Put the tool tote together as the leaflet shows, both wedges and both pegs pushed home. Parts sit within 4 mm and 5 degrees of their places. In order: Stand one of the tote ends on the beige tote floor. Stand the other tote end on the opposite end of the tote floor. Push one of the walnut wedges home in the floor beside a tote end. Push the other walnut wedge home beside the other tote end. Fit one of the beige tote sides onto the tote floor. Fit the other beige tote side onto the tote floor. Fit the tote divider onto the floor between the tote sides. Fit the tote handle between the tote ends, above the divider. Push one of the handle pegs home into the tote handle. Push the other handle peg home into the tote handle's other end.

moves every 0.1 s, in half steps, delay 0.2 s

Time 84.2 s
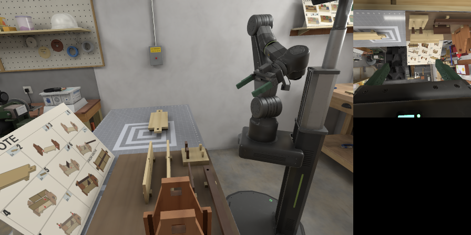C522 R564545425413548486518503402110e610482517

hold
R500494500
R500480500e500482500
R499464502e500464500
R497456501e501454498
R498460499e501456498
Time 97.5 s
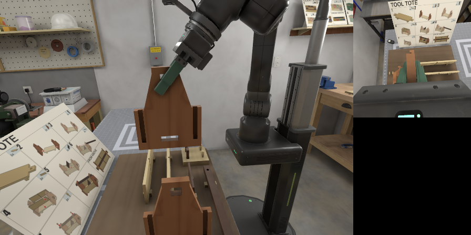C522 R487523351436577496494500600015e577473428

R484516609
R484516609
R484516609
R484516609
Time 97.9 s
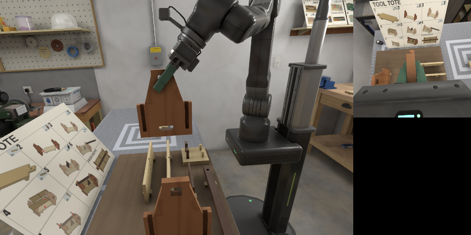C522 R483527374436577496494500600015e581468443

R484516609
R484516609
R484518609
R484518609
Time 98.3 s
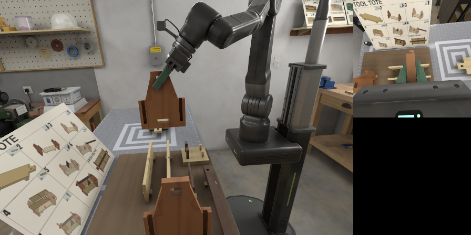C522 R479531397436577496494500600015e587466454

R484516609
R483516608
R483516608
R483518608
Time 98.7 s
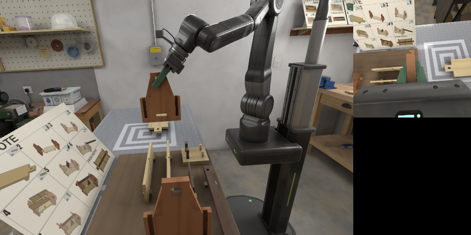C522 R476535417436577496494500600015e591466460

R484518609
R485516607
R485516607
R485518607
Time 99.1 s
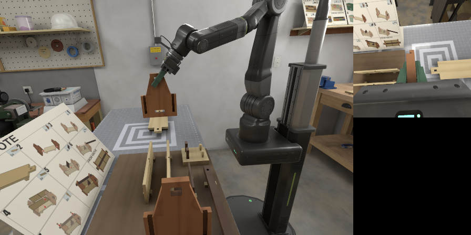C522 R472539443436577496494500600015e595465463

R485520607
R485520607
R485518607
R485518607
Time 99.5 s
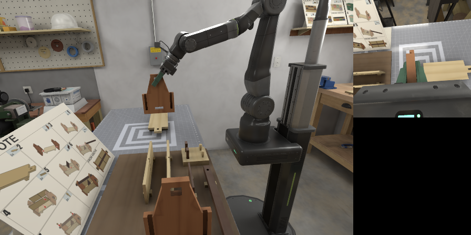C522 R469544466436577496494500600015e592466462

R487518608
R487518608500500500500
R490520608
R490520608
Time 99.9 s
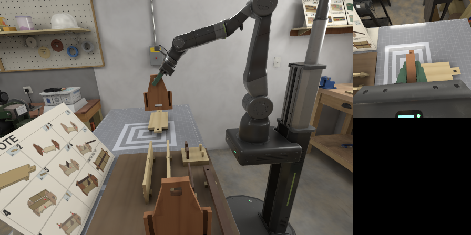C522 R466548489436576496494500600015e584466464

R488518607
R488518607
R489518605
R491518606
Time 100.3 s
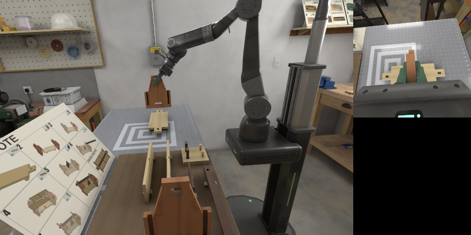C522 R463552513436577496494500600015e573468471

R491518606
R491520606
R489524602
R491532594
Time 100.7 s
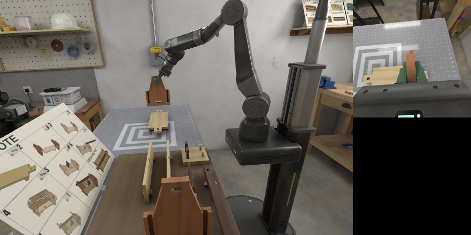C522 R461556533436577496494500600015e565471479

R496552564
R500570533
R500566507
R501550498
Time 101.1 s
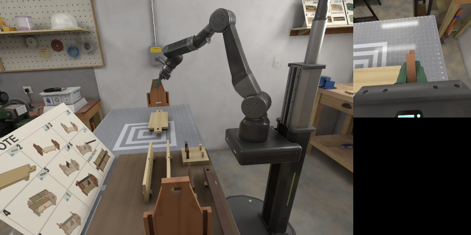C522 R459568551436577496494500600015e554478493

R503526495
hold
hold
hold
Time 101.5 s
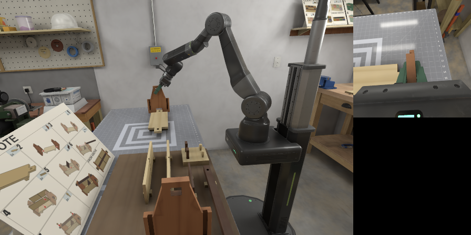C522 R459576551436577496494500600015e551480495

hold
hold
R502496497
R503496495
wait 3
